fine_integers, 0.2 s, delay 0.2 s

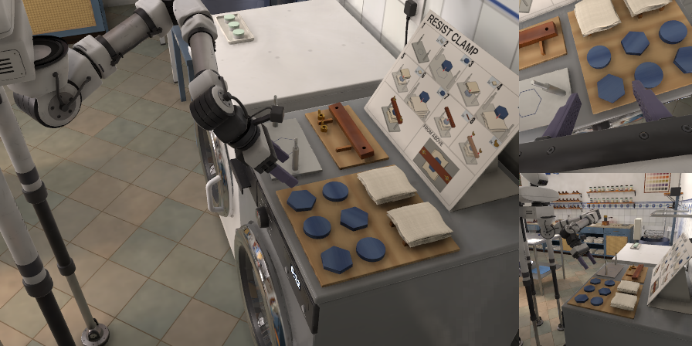R 677 -246 108, 64 -11 -76, -15 -99 2, 74. Base. Camera 352 -1051 848, 24 72 -65, 94 -33 -2
67729,-24643,10779,28799,-2090,10559,7400,0,0,0

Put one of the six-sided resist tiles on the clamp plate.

69911,-25074,7914,28226,-3191,11370,7400,-16,-19,0
